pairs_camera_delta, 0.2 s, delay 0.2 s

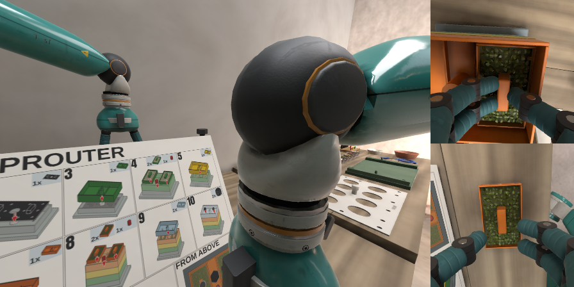R 48 204 140, 0 98 19, 52 16 -84, 31, tips 0 -25 146, 12 23 147, -12 23 147. L -249 54 391, -2 98 19, 78 -11 61, 7, tips 0 13 145, 12 -11 146, -12 -11 146. Base. Camera 313, 0 -98 -20

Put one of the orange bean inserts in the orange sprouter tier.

R: position x=+0 y=+0 z=+0 grip=+1 thumb thumb_x=+0 thumb_y=+0 thumb_z=+0 index index_x=+0 index_y=+0 index_z=+0 middle middle_x=+0 middle_y=+0 middle_z=+0 | L: position x=+1 y=+1 z=+0 grip=+5 thumb thumb_x=+0 thumb_y=+3 thumb_z=+0 index index_x=+0 index_y=-3 index_z=+0 middle middle_x=+0 middle_y=-3 middle_z=+0
